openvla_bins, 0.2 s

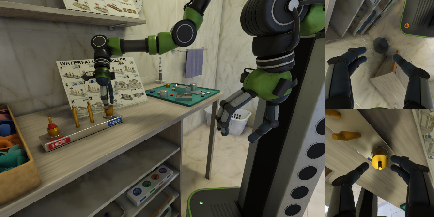R -239 -24 678, 2 92 40, -16 -39 91, 49, tips 0 -34 145, 12 33 147, -12 33 147. L 173 52 352, -35 88 33, 94 31 17, 60, tips 0 39 145, 12 -38 146, -12 -38 146. Base. Camera 314, -2 -93 -36

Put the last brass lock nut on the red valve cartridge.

143 104 139 129 105 121 100 128 128 128 128 128 128 128 128 128 128 128 128 128 128 128 122 128 128 128 128 128 128 128 128 128 128 128 128
